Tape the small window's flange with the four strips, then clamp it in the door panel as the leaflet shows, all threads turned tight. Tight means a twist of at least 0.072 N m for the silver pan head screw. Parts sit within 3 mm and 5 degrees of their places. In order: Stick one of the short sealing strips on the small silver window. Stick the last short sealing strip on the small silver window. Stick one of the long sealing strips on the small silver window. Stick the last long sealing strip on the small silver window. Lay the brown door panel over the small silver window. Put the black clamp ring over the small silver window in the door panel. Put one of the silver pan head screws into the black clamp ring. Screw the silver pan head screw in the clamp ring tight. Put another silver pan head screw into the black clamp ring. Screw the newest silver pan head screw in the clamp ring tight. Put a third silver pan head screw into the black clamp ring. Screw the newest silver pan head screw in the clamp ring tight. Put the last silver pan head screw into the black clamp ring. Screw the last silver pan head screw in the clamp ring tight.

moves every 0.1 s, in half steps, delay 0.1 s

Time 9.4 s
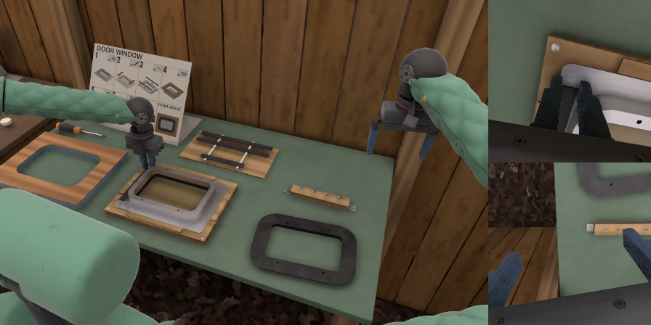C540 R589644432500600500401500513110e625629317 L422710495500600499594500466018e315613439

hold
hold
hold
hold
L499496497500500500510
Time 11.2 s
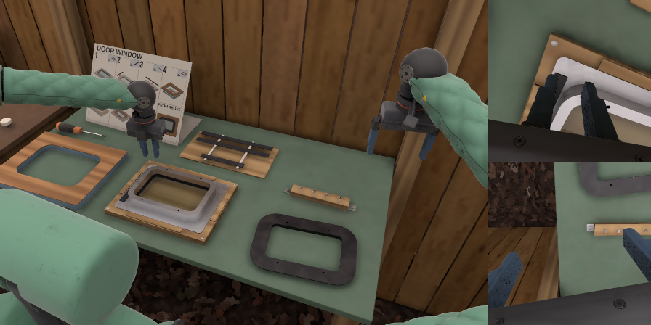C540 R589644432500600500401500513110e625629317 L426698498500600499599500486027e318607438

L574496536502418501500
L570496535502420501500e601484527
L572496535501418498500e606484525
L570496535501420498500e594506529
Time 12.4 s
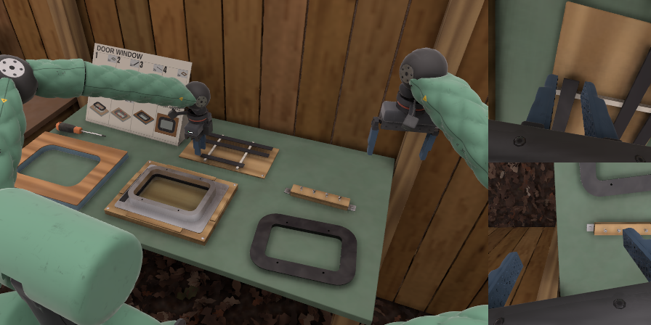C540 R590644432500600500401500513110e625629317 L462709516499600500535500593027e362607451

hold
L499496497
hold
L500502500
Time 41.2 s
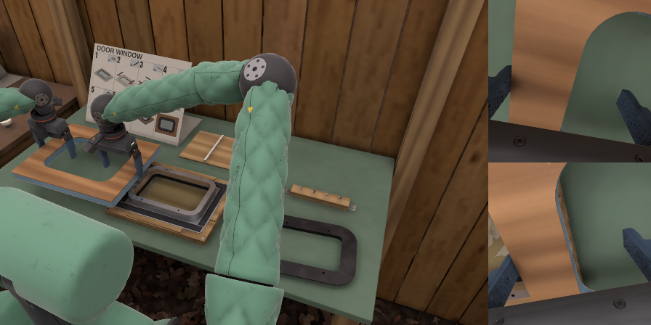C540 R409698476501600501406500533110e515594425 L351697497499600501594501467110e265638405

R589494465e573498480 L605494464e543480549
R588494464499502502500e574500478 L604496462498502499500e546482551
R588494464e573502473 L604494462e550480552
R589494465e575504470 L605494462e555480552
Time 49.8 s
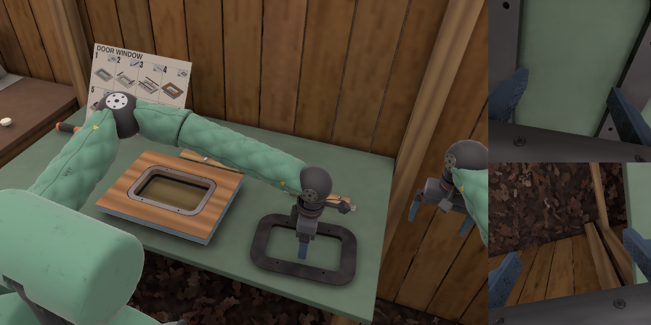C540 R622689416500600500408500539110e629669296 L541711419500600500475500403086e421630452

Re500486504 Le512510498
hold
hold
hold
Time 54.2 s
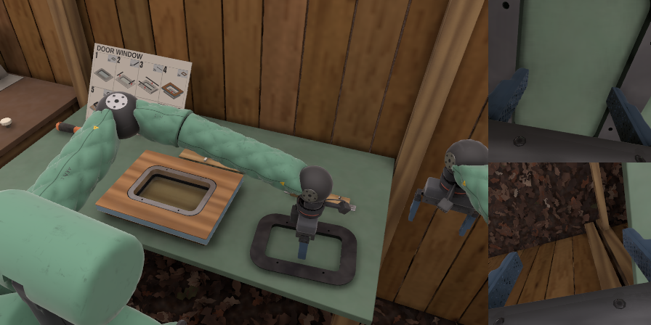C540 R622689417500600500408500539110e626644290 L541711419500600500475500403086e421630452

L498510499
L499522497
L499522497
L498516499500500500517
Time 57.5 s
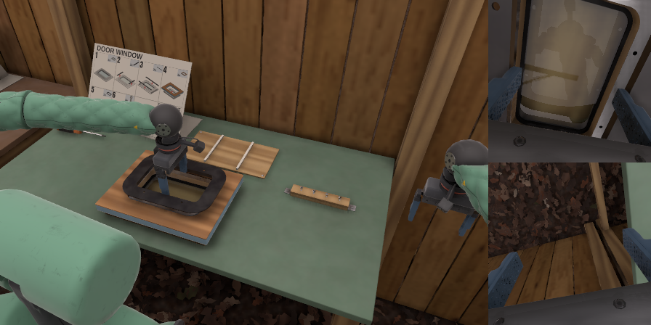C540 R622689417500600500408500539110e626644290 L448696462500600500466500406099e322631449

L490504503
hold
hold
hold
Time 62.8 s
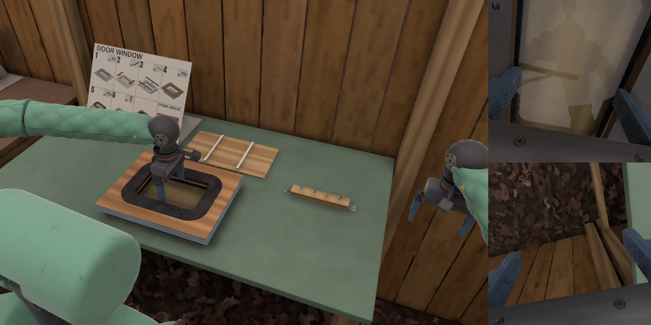C540 R622689417500600500408500539110e629666294 L445705464500600500465500406099e320635450

hold
Re501508513 Le507504505
hold
hold
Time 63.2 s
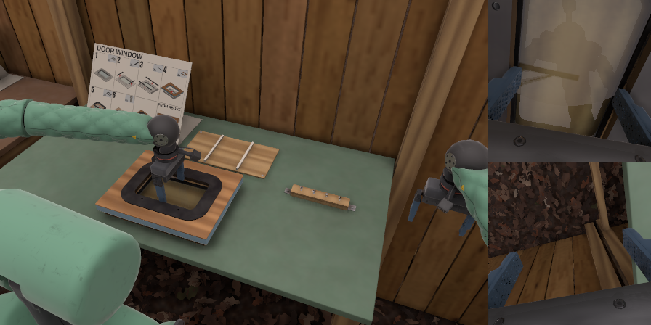C540 R622689417500600500408500539110e629667294 L445705464500600500465500406099e320635450

hold
hold
hold
R484496509500498500460 L497498497500500500490
R466498521500496500460 L497494497500500500490
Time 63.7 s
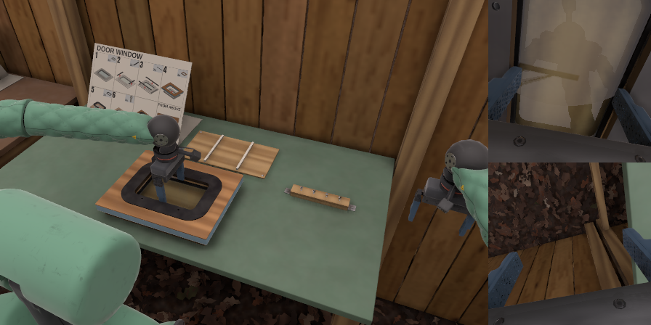C540 R622689417500600500408500539110e629668295 L445705464500600500465500406099e320635450

R444500538500494500460 L498482499500500500490
R426502550500492500460 L498468499500500500496
R417502557500490500460 L498454499
R414504558500488500460e501466578 L494444498e509492499
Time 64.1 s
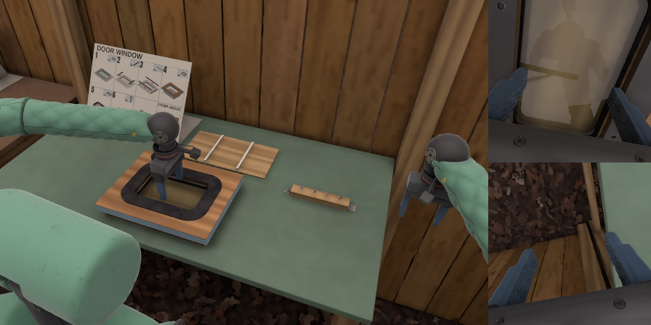C540 R611690425500600500406500535067e630664303 L445702464500600500465500406088e320634450

R415502556500488500474 L478440500e487480488
R408500562500488500500 L458444503e470478479
R406502564500488500500 L428462508e447492470
R412506559502488501500 L405486512
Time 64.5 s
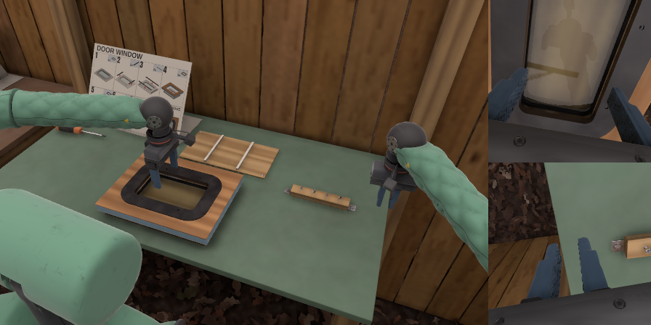C540 R593691438500600499404501527020e629657319 L441690465500600500465500406088e316629446

R413504560502490501500 L398496513
R413502560502490501500 L398498513
R417504557500488500500 L400498512e428518454
R417504557500488500500 L399498511e428518450
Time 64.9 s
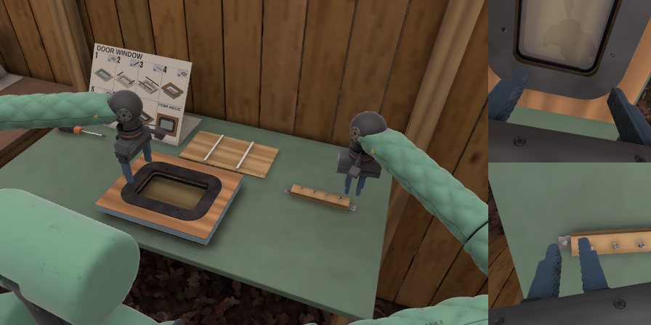C540 R574693451500600500402500519020e627650337 L420689468500600500465500406088e297633436

R414504558502490501500 L396496512e429520446
R416506559502490501500 L396498512
R423512553500490500500 L399498511
R431522548500490500500 L399498511
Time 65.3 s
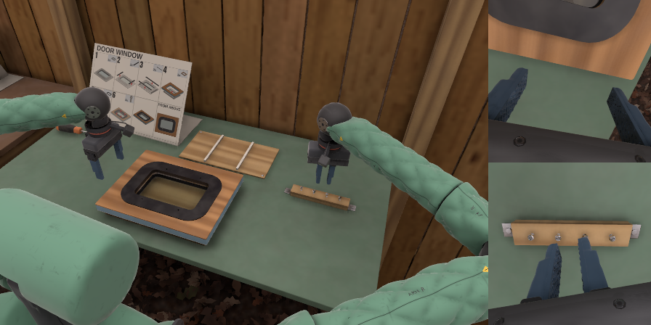C540 R556695465500600500401500511020e621645356 L398689471500600500465500406088e281637423

R453534531 L398498513e443524443
R474542516502496501500 L399496511e448522442
R490534504 L404496509e456522448
R496522499 L412496510
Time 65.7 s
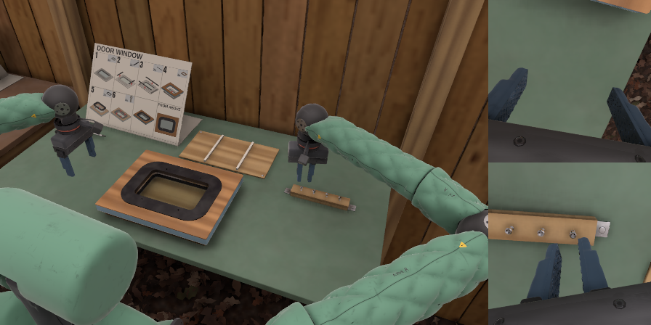C540 R545702472500600500400500505020e617645368 L375689474500600500465500406088e267643409

L430496509
L446498506
R503498499 L464498505
L478498502
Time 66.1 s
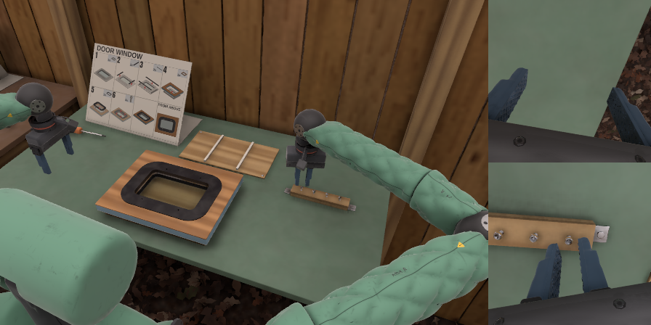C540 R544706472500600500400500505020e617646368 L359689476500600500465500406088e260647399

L489498500
hold
L501496498
hold
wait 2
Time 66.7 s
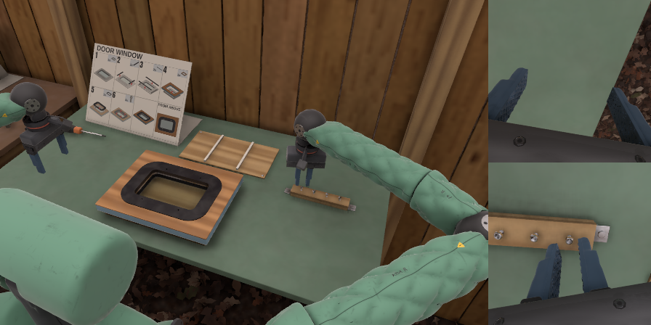C540 R545706473500600500400500505020e617647368 L356689477500600500465500406088e258648397

L503498497
R503498497
L503496499
hold
hold
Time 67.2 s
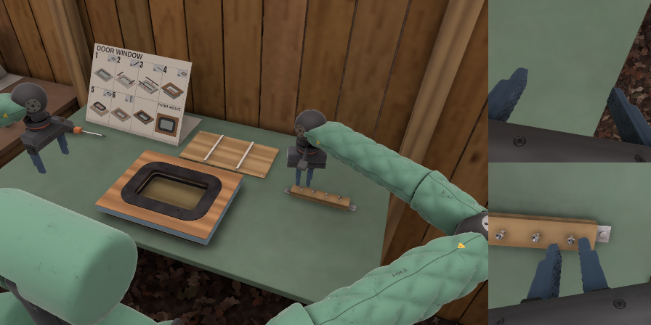C540 R545706472500600500400500505020e617647368 L356689477500600500465500406088e259648398

hold
R499508497
R497516497
R498518495e496502509
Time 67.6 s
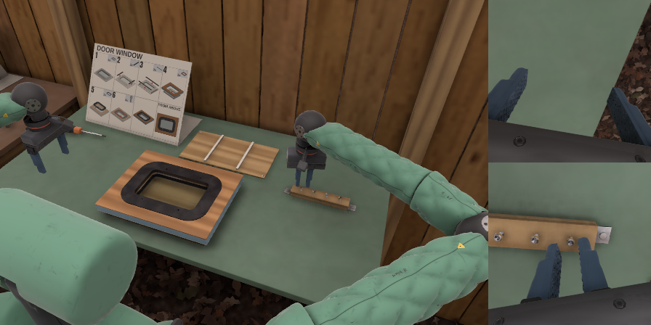C540 R545707472500600500400500505020e617647368 L356689477500600500465500406088e259648398

R500512496
R501504498
hold
R499498497500500500480
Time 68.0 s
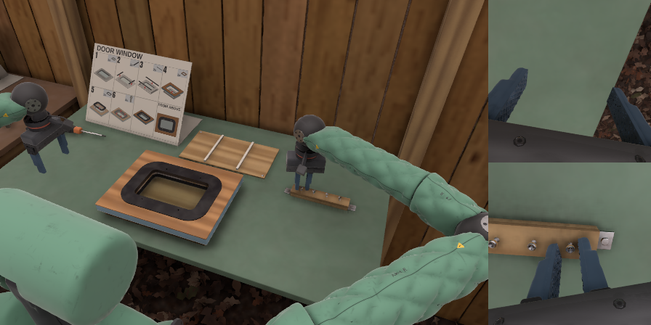C540 R545710472500600500400500505020e617647368 L356689477500600500465500406088e259648398

R499498497
hold
hold
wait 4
R501478498
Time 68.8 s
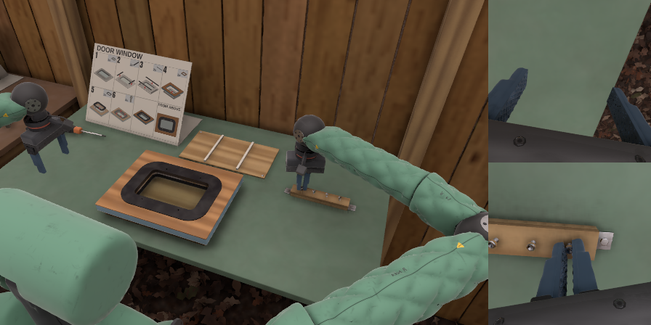C540 R544710472500600500400500505008e617647368 L356689477500600500465500406088e259648398

R497456497
R480434496500496500500
R456426491500488500500
R426444486500480500500e476470538
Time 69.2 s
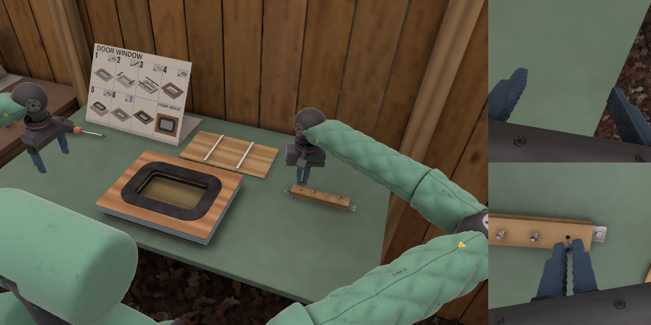C540 R543702472500600500400500504008e616645368 L356689477500600500465500406088e259648398

R403474483500474500500e468476552
R393492483500470500500e465484559
R393498481500470500500e462488562 L501498498
R392498480499470502500e455488568
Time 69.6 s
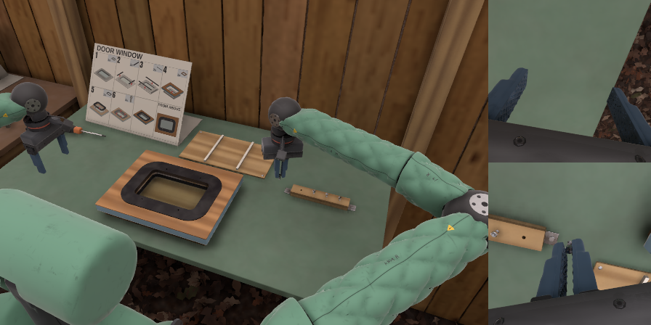C540 R523695469500600500401500485008e611639377 L356689477500600500465500406088e259648398

R394498479499470502500e454490568
R394496479499470502500e452490567
R394498479500470500500e447490569
R395498482500472500500e441492571
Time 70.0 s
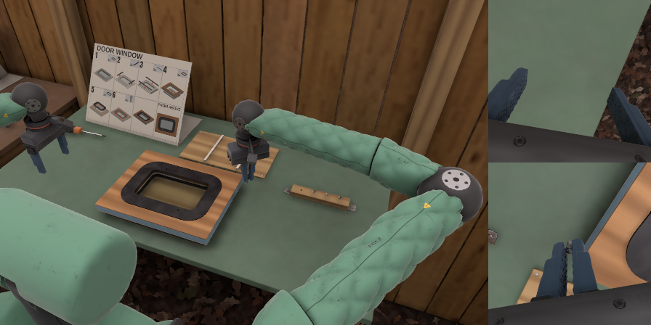C540 R499694465500600500407500463008e601636390 L356689477500600500465500406088e259648398

R393498481499470502500e438492570
R392496480499470502500e431492571
R393496481502470501500e429494569
R394496479502470501500e425498569
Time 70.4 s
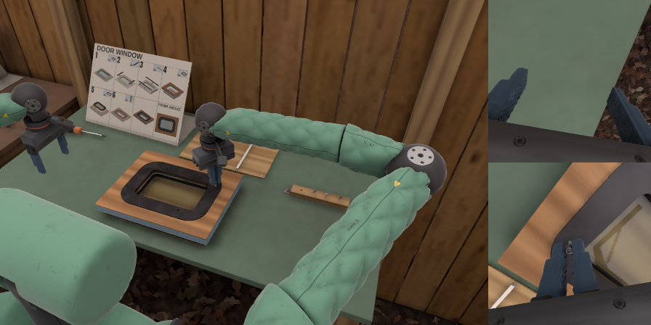C540 R476695461500600499418500443008e588632405 L356689477500600500465500406088e259648398

R394498479499470502500e419496567
R393498481499470502500
R393498481500470500500
R396498480500472500500e412502559
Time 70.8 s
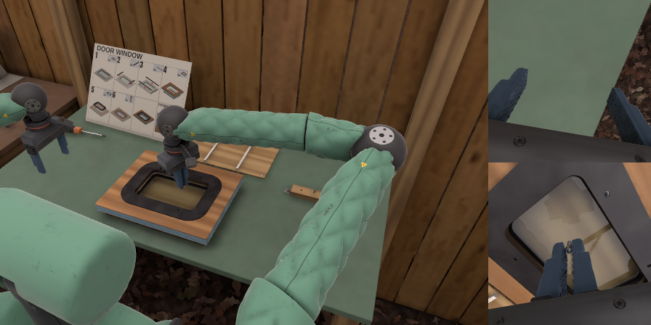C540 R452694457500600500433500426008e571630418 L356689477500600500465500406088e259648398

R404498481501474503500e415502550
R422496484501478503500e431504539
R441498487500482500500e444508532
R462504491500488500500e458512524
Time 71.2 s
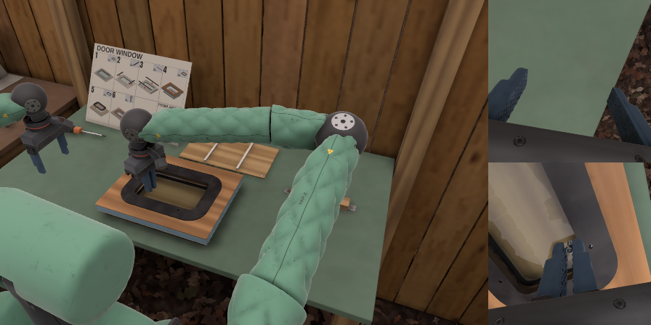C540 R431695454500600500449500414008e554629429 L356689477500600500465500406088e259648398

R484510496e480512513
R497508497e493512508
hold
hold
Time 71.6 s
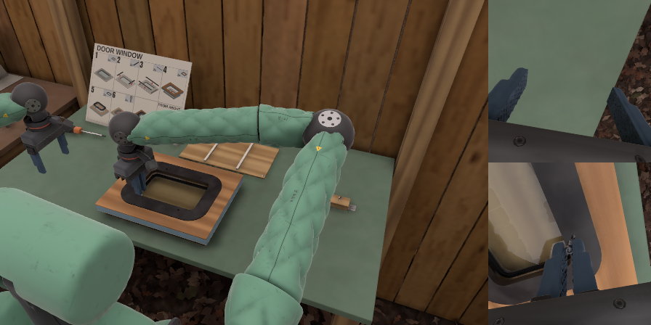C540 R425697453500600500454500411008e549630432 L356689477500600500465500406088e259648398

R501496498
hold
Re491474496
Re484440487
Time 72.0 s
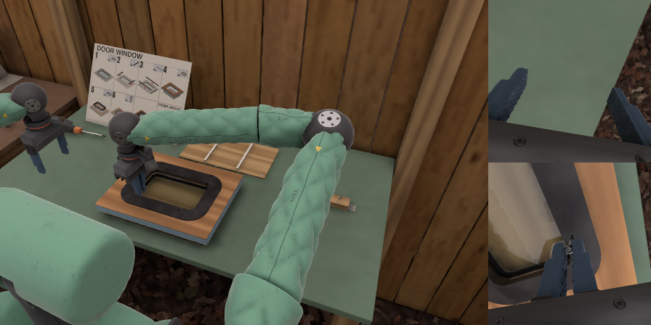C540 R425697453500600500454500411008e549630432 L356689477500600500465500406088e259648398

Re480428481
Re476428480
Re474430479
Re470430479
